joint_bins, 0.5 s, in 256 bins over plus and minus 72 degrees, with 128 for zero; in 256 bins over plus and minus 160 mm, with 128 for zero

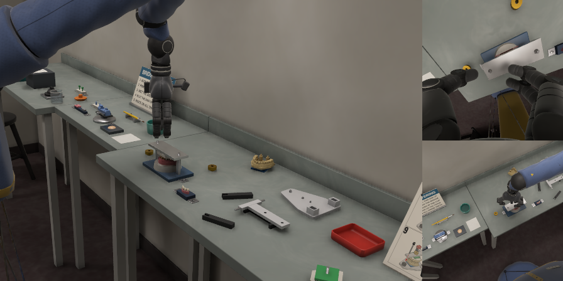R joints 125 24 -120 123 -60 18 -60, 619 -49 935, 1 0 -100, -42 -91 -1, 57, tips 0 -40 166, 15 39 167, -15 39 167. Torso joints 588. Camera -23 -1301 1413, 52 78 -34, 84 -54 4

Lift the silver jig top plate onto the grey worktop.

124 137 130 131 122 124 218 95 128 128 128 128 128 128 128 128 128 128
